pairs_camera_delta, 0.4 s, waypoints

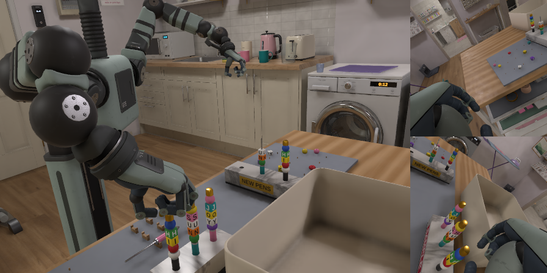R -55 116 459, 6 89 45, 98 -13 13, 14, tips 14 21 90, 14 57 92, 5 37 62, -8 34 55. L 115 -233 1254, -11 99 3, -84 -11 53, 13, tips 14 -21 90, 14 -58 92, 5 -36 62, -8 -34 55. Base. Camera 410, -8 -94 -32

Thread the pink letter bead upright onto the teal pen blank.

R: position x=-14 y=+100 z=-32 rotation rx=-4.4 ry=+2.3 rz=+0.3 grip=+1 thumb thumb_x=+0 thumb_y=+1 thumb_z=+0 index index_x=+0 index_y=-1 index_z=-1 middle middle_x=+0 middle_y=+0 middle_z=+1 ring ring_x=+0 ring_y=+0 ring_z=+0 | L: position x=+0 y=+0 z=+0 rotation rx=+0.0 ry=-0.1 rz=+0.0 grip=+1 thumb thumb_x=+0 thumb_y=+1 thumb_z=+0 index index_x=+1 index_y=-1 index_z=+0 middle middle_x=+0 middle_y=+0 middle_z=+0 ring ring_x=+0 ring_y=+0 ring_z=-1 | base forward=+0 left=+0 turn_left=+0.0
